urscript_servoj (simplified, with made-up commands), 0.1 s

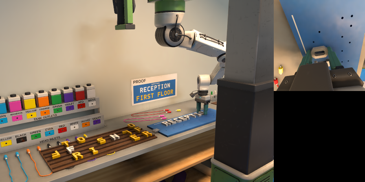R joints 104 77 -126 69 -90 52 -121, 514 -463 877, 0 0 -100, -100 -1 0, 49. Torso joints 604. Base. Camera -554 778 1406, 81 -54 -23, -56 -83 -2
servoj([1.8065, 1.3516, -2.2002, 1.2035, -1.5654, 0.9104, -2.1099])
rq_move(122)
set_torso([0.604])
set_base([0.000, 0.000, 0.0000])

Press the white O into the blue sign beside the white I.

servoj([1.8068, 1.3542, -2.1996, 1.2063, -1.5647, 0.9118, -2.1089])
rq_move(81)
